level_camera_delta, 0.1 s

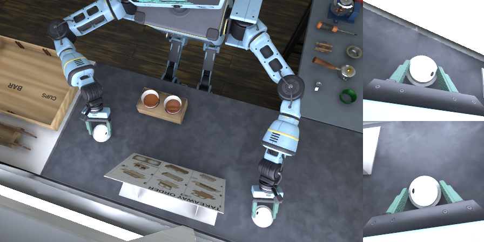R -413 1175 389, -3 82 -58, -100 1 6, 79. L 290 1173 31, -4 64 -77, -100 0 5, 68. Base. Camera 1198, -3 94 35, 100 4 0

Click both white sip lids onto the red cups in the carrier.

R500502500500500500500 L500502500500500500498 B500500500
